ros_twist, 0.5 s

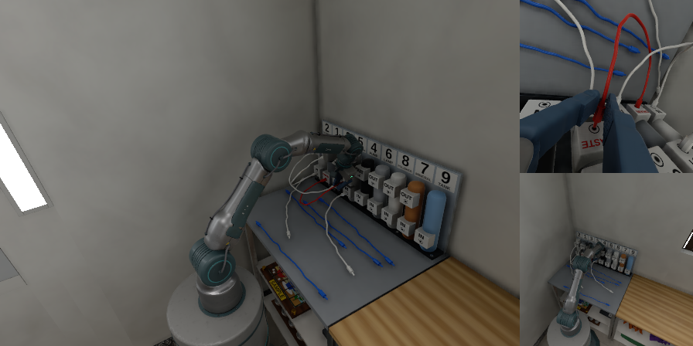R 686 172 131, 6 41 -91, 0 91 41, 12. Base. Camera -55 -765 867, 33 82 -48, 89 -43 -13

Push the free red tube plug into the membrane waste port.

twist: {linear: {x: 0.023, y: 0.000, z: 0.003}, angular: {x: 0.00, y: 0.00, z: 0.00}}
gripper: {position: 0.010}
cmd_vel: {linear: {x: 0.000, y: 0.000}, angular: {z: 0.000}}
